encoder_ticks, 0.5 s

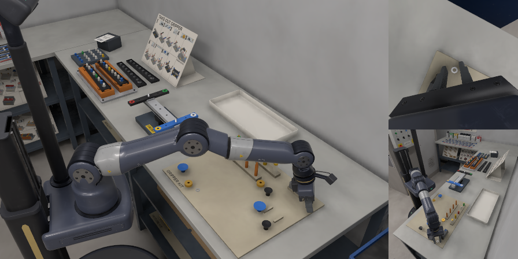R joints 20 77 19 -3 69 12, 748 -265 22, 22 -14 -97, -53 -85 0, 30. Torso joints 486. Camera 144 -961 972, 23 77 -59, 95 -30 -3
2278,2923,2264,2013,2836,2190,30,486

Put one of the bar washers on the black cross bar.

2280,2924,2266,2020,2831,2183,22,486
